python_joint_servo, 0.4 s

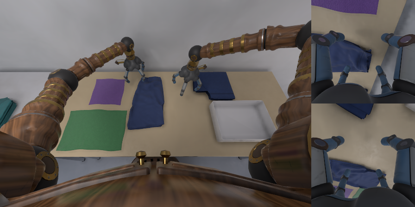R joints 42 95 -124 103 88 -56 -94, 643 -238 952, -1 0 -100, -90 43 1, 148, tips 0 -84 179, 81 0 179, 0 83 179, -81 0 179. L joints 28 64 -87 69 66 -82 -90, 790 137 911, 0 -4 -100, 67 75 -3, 144, tips 0 82 179, 83 0 179, 0 -81 179, -82 0 179. Torso joints 480. Base. Camera 104 -3 1705, 46 -1 -89, -3 -100 0
right.servo_j([0.728, 1.657, -2.167, 1.795, 1.533, -0.973, -1.647])
right.gripper.move(0.148)
right.move_thumb(0.000, -0.084, 0.179)
right.move_index(0.081, 0.000, 0.179)
right.move_middle(0.000, 0.083, 0.179)
right.move_ring(-0.081, 0.000, 0.179)
left.servo_j([0.490, 1.110, -1.513, 1.205, 1.148, -1.427, -1.577])
left.gripper.move(0.144)
left.move_thumb(0.000, 0.082, 0.179)
left.move_index(0.083, 0.000, 0.179)
left.move_middle(0.000, -0.081, 0.179)
left.move_ring(-0.082, 0.000, 0.179)
torso.move(0.480)
base.move(0.000, 0.000, 0.000)

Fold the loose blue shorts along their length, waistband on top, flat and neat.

right.servo_j([0.649, 1.625, -2.152, 1.685, 1.561, -0.984, -1.622])
right.gripper.move(0.133)
right.move_thumb(0.000, -0.076, 0.179)
right.move_index(0.073, 0.000, 0.179)
right.move_middle(0.000, 0.075, 0.179)
right.move_ring(-0.072, 0.000, 0.179)
left.servo_j([0.464, 1.108, -1.500, 1.160, 1.157, -1.412, -1.598])
left.gripper.move(0.132)
left.move_thumb(0.000, 0.076, 0.179)
left.move_index(0.075, 0.000, 0.179)
left.move_middle(0.000, -0.073, 0.179)
left.move_ring(-0.074, 0.000, 0.179)
torso.move(0.479)
